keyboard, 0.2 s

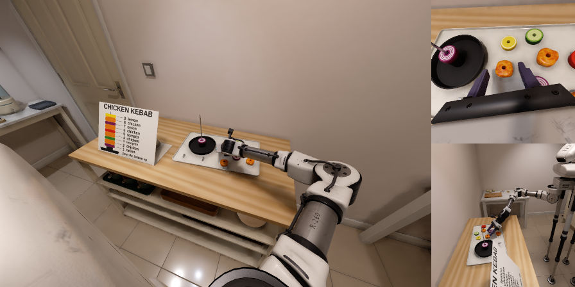R 54 551 647, -4 65 76, 100 0 6, 63. Base. Camera 607, 0 62 78, 100 0 0

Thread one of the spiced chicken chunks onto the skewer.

> f18 w10
